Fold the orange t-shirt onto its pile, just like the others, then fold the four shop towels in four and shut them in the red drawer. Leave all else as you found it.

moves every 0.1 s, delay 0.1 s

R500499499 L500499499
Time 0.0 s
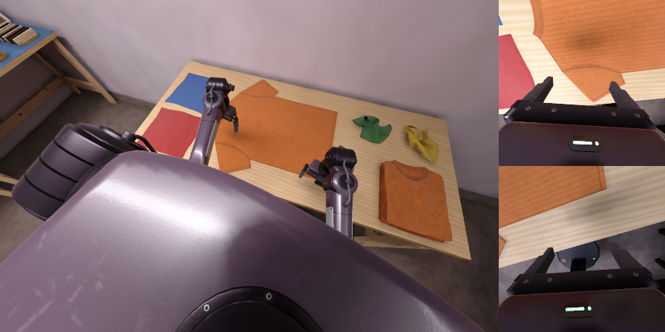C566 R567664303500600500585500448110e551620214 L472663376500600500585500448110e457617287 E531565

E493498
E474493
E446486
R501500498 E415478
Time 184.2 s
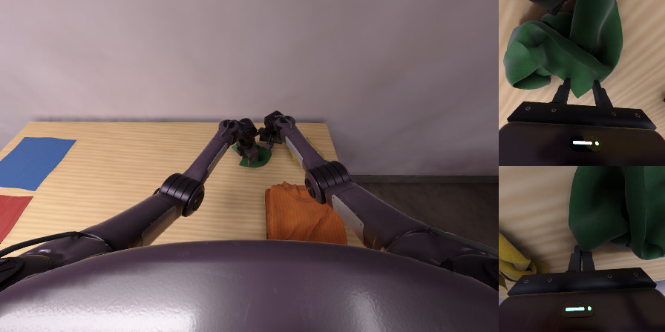C559 R528674385504598517402500521003e549594292 L498672361500600500555500417050e457599287 E500558

L501504500
L500506499
L500504498
hold
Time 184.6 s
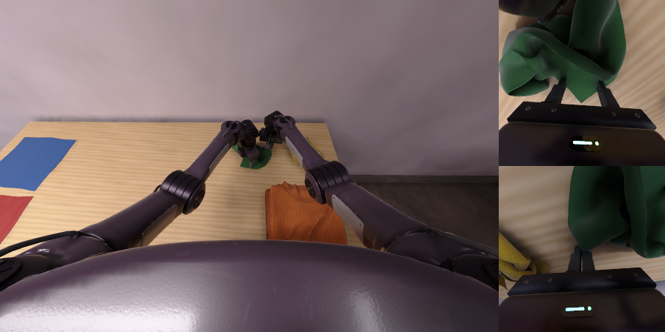C559 R528674385504598517402500521003e549594292 L498674362500600500555500417060e457598288 E500558

L499501498
hold
L499501498500500500490
L499501498500500500490
L499501498500500500490
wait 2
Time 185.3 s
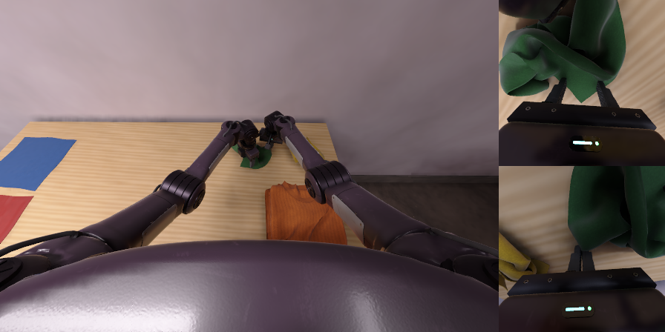C558 R528674386504598517402500521003e549594292 L499674362500600500555500416051e458598288 E500558

hold
L499501498500500500492
hold
L500501498500500500490
L500501499
L501501499
L500501498500500500490
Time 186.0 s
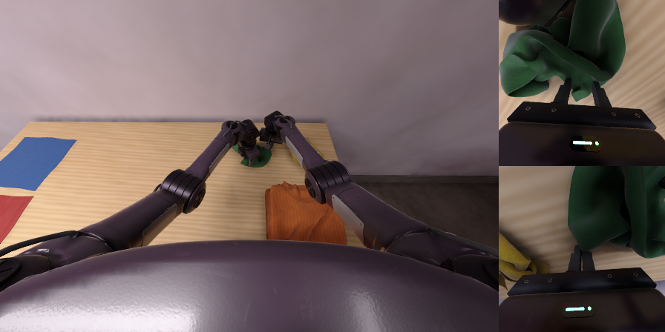C558 R528674386504598517402500521003e549594293 L499674362500600500555500416040e458597289 E500558

L500501498500500500490
L500501499500500500490
L500501499500500500490
L500501499500500500490
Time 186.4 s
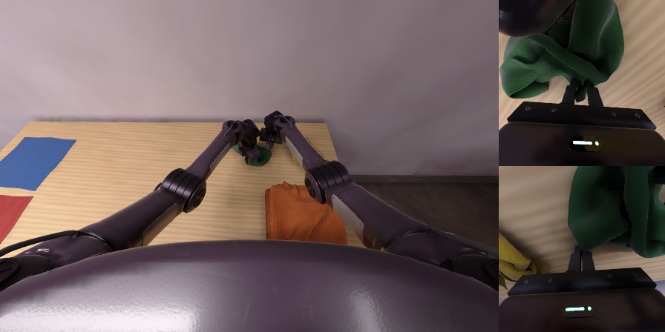C558 R528674386504598517402500521003e549594293 L500674363500600500555500416020e458597289 E500558

L500501499500500500490
L500501498500500500494
L500501498500500500495
L500501498
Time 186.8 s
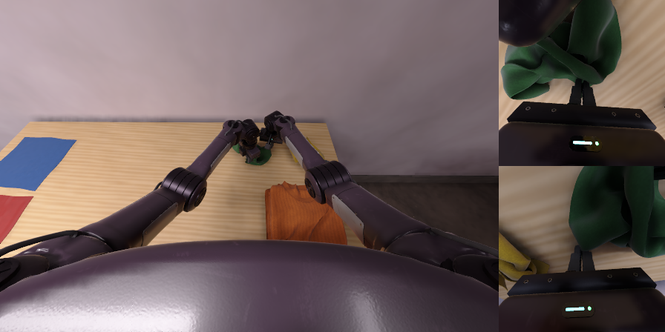C558 R528674386504598517402500522003e549594292 L500674363500600500555500416003e459596289 E500558

hold
L500501498
hold
L500501498
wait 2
L500501498e501491507
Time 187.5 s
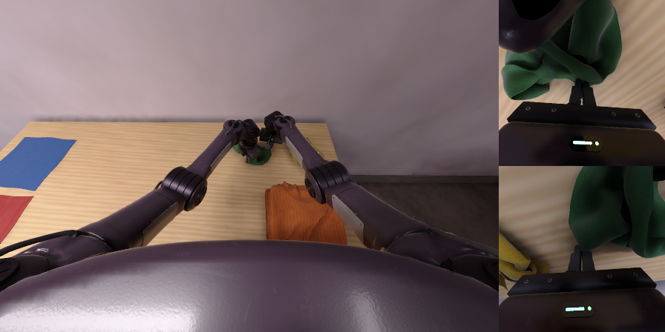C558 R528674386504598517402500522003e549594293 L500674363499600500555500416003e459596290 E500558

Le501485512
R500500497 Le502482513
Le503480513
Le505479513
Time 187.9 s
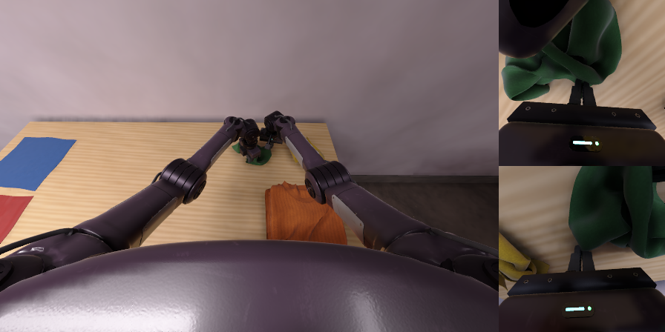C558 R528674385504598517402500521003e549594292 L500674363499600500555500416003e459592293 E500558

Le508479512
L499501497e510478510
Le514477508
R500499497500501500500 L498500498e514480506
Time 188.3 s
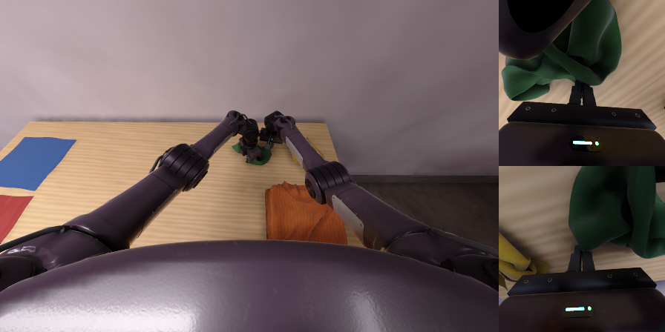C558 R528674385504598517402500521003e549594292 L501674363499600500555500416003e461584298 E500558

R500492496501506502500 L495492498502499499500e495496504
R501483494502511503500 L492483495504498499500e473510502
R502477494503513504500 L489478490505499500500e463514500
R502474493503515505500 L488474489505499500500
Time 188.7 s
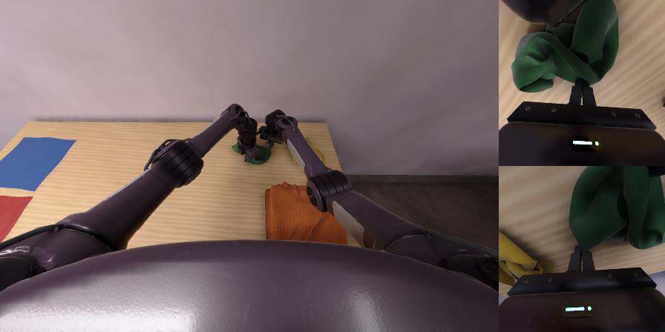C559 R528670384502598519405496532003e550599288 L498670362500600504556503417003e458582298 E500558

R503472493503517505500 L488473490505498500500
R503472494503518505500 L489472492506498500500
R503474493503518505500 L490473494506498500500
R503477491503518505500 L492476497505498499500e481494503
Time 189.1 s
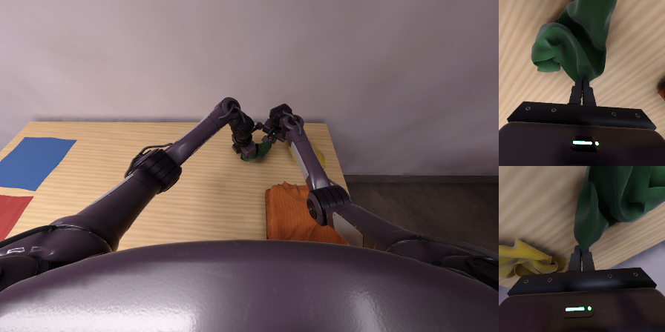C559 R530658382500597524417487555003e552605281 L494658360500599513558511419003e443588297 E500558

R503479490503518506500 L494478498505498499500e479481510
R503479489503517506500 L493479497505498500500e479477511
R502479488503517505500 L493479496504498500500e482479508
R503480488503517505500 L494479496504498499500e484481506
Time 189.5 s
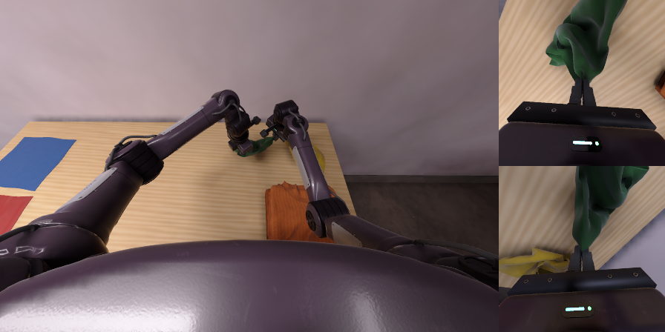C559 R531649377498596529436477574003e551610275 L491649359500598521561517422003e433582300 E500558

R503480489503517505500 L494479496505497499500e485481505
R503479489503518506500 L494479497505497499500e486482504
R503479489503518506500 L494479497504498499500e488483503
R503480489503517505500 L494480497504498500500e489482503
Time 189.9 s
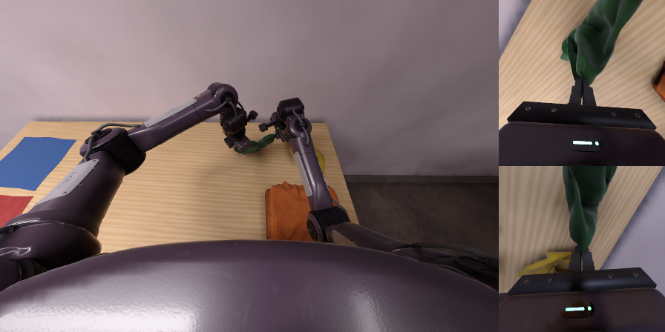C559 R532640373499594534461469586003e552613270 L488640358501596528564521426003e425574302 E500558

R503480489503517505500 L494479497505498500500e489483502
R503480489503517506500 L494479496504498500500e490483502
R502480489502517507500 L494480497504498500500e491482502
R501480489502517508500 L495481497504499499500e492481501
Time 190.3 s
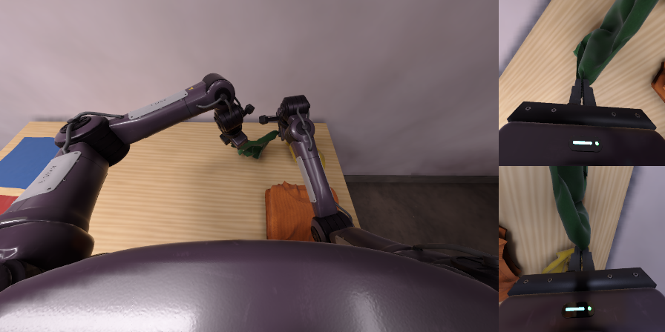C559 R533631369500592538487462592003e555615267 L485631357500594535566526430003e420566303 E500558

R502481489502517508500 L495481497503499499500e493480501
R501482489502517507500 L495481497503499500500e493479501
R501482489502517507500 L495481497503499500500e493481500
R502481489503517508500 L495481497503499499500e493478499
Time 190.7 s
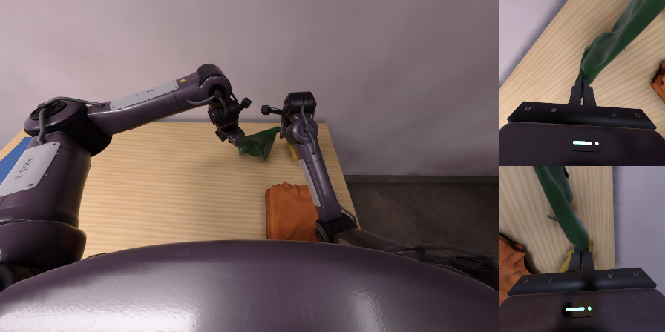C559 R534623364500591541516459590003e558616265 L483623356500592540568529432003e415558303 E500558

R502481488502517508500 L494481497503499500500e495477499
R501481488502516508500 L495481497503499500500e495480499
R501481490502516508500e514494506 L495481497503498500500e495480497
R502482489502517507500e515495508 L494481496503498500500e495479497
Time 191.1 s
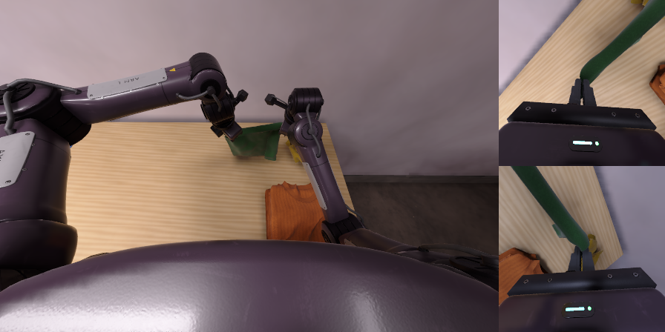C559 R534615359499589545542460581003e562616265 L481615355501590544569531435004e412549302 E500558

R502484491502515506500e512496507 L495484497503499500500e495482497
R502490495 L497491498e498489498
R501497498500502501500 Le500499500
hold
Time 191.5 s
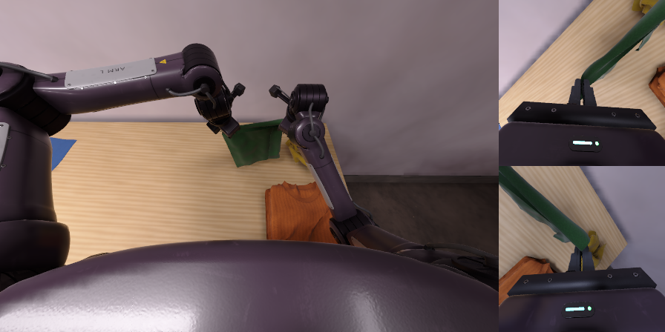C558 R534610357500588547558462572003e567614268 L480610355501588547570533437004e410541301 E500558

hold
L499500499
R502499499
hold
